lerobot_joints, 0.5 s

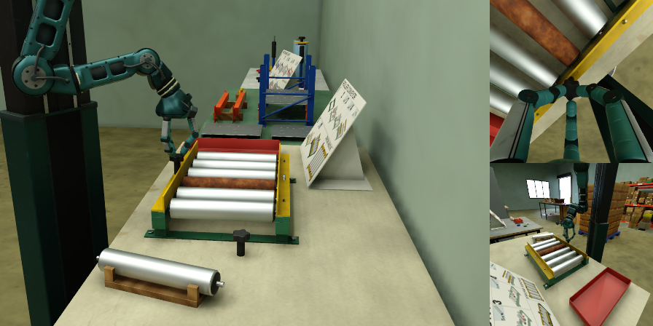R joints -58 -30 131 -13 -64 -161, 198 148 152, 0 -1 -100, -75 -66 1, 21, tips 0 -19 152, 16 9 151, -17 10 152. Torso joints 845. Base. Camera 1078 -813 551, -53 78 -32, 82 57 1
{"j1.pos": -58.2, "j2.pos": -29.7, "j3.pos": 131.0, "j4.pos": -12.6, "j5.pos": -63.8, "j6.pos": -161.3, "grip.pos": 14, "thumb_x.pos": 0.0, "thumb_y.pos": -18.8, "thumb_z.pos": 152.4, "index_x.pos": 15.7, "index_y.pos": 9.1, "index_z.pos": 151.3, "middle_x.pos": -17.0, "middle_y.pos": 9.8, "middle_z.pos": 152.2, "t1.pos": 845.1, "forward.pos": 0.0, "left.pos": 0.0, "turn_left.pos": 0.0}

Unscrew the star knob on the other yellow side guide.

{"j1.pos": -57.2, "j2.pos": -29.8, "j3.pos": 131.1, "j4.pos": -11.0, "j5.pos": -62.9, "j6.pos": -163.5, "grip.pos": 26, "thumb_x.pos": 0.0, "thumb_y.pos": -29.7, "thumb_z.pos": 152.5, "index_x.pos": 27.4, "index_y.pos": 15.9, "index_z.pos": 154.4, "middle_x.pos": -24.1, "middle_y.pos": 13.8, "middle_z.pos": 152.2, "t1.pos": 844.5, "forward.pos": 0.0, "left.pos": 0.0, "turn_left.pos": 0.0}
